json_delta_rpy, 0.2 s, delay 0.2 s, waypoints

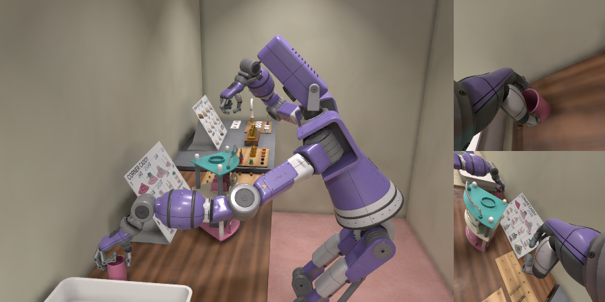R 421 -245 1171, -1 0 -100, 81 58 0, 8, tips 17 31 107, 18 63 108, 6 44 74, -10 40 66. L 695 427 851, 0 0 -100, -97 -24 0, 52, tips 15 -11 125, 24 -78 126, 6 -78 126, -10 -41 66. Base. Camera 202 1408 1566, 14 -94 -32, -99 -14 -1

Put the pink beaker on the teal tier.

{"right": {"position": {"x": 0.1, "y": -0.1, "z": -0.8}, "rotation": {"roll": 0.1, "pitch": -0.2, "yaw": -0.4}, "grip": 0.09, "thumb": {"thumb_x": 0.1, "thumb_y": -0.4, "thumb_z": 0.3}, "index": {"index_x": 0.0, "index_y": 0.0, "index_z": -0.1}, "middle": {"middle_x": 0.0, "middle_y": 0.1, "middle_z": -0.1}, "ring": {"ring_x": 0.0, "ring_y": 0.2, "ring_z": -0.4}}, "left": {"position": {"x": 0.1, "y": 0.0, "z": 10.0}, "rotation": {"roll": -0.5, "pitch": 0.1, "yaw": 0.5}, "grip": 0.37, "thumb": {"thumb_x": 1.0, "thumb_y": -15.0, "thumb_z": -2.0}, "index": {"index_x": -0.9, "index_y": 5.4, "index_z": -1.0}, "middle": {"middle_x": 0.0, "middle_y": 5.4, "middle_z": -1.9}, "ring": {"ring_x": 0.0, "ring_y": 0.0, "ring_z": -2.9}}, "base": {"forward": -0.1, "left": 0.1, "turn_left": 0.0}}
